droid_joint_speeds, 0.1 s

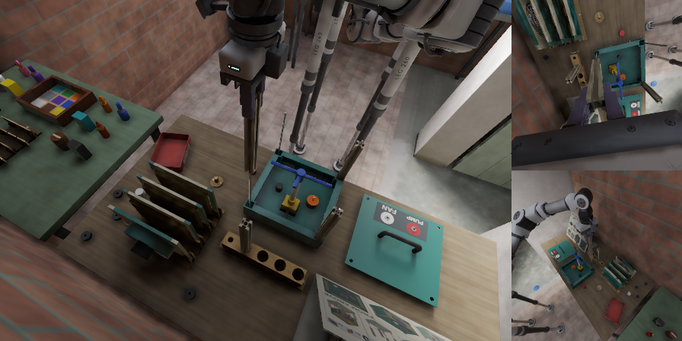R joints -32 116 77 77 67 107 37, 767 -109 450, 0 0 -100, -100 -1 0, 22. Torso joints 669. Base. Camera 1059 35 748, -50 -22 -84, -45 89 3

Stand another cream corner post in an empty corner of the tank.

[-0.03, -0.03, 0.01, 0.07, 0.01, -0.04, -0.02, 0.89, 0.000, 0.000, 0.000, 0.00]
